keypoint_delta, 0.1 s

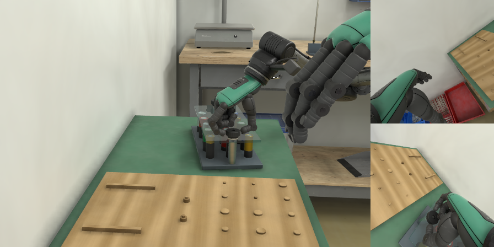R 109 330 920, 0 100 1, -95 0 -30, 22, tips 17 21 106, 17 73 107, 6 43 75, -10 41 66, -21 39 60. L 168 133 405, 0 100 -1, 100 0 -2, 96, tips 15 12 123, 21 -106 124, 4 -106 125, -13 -107 122, -28 -104 102. Base. Camera 1227, 0 31 95, 100 -1 0

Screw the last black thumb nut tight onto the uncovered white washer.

R500500500493500498507500502t500505500i501495500m500500500l500500500 L500500500 B500500500
